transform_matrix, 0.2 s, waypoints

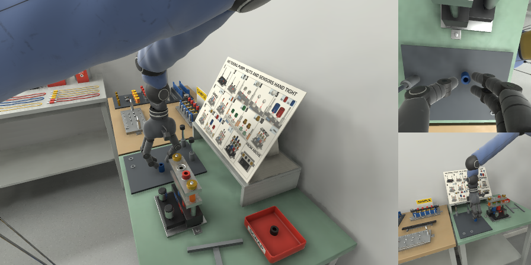R 631 -109 909, -6 3 -100, -94 35 6, 26, tips 0 -25 177, 15 23 178, -15 23 178. Camera 284 -696 1435, 57 63 -53, 73 -68 -2
matrix: -0.349 -0.936 -0.056 0.631 -0.937 0.348 0.026 -0.109 -0.005 0.062 -0.998 0.909; gripper: 0.026; thumb: 0.000 -0.025 0.177; index: 0.015 0.023 0.178; middle: -0.015 0.023 0.178

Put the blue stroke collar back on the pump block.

matrix: -0.348 -0.936 -0.056 0.631 -0.937 0.347 0.027 -0.109 -0.006 0.061 -0.998 0.895; gripper: 0.018; thumb: 0.000 -0.020 0.177; index: 0.015 0.019 0.178; middle: -0.015 0.019 0.178
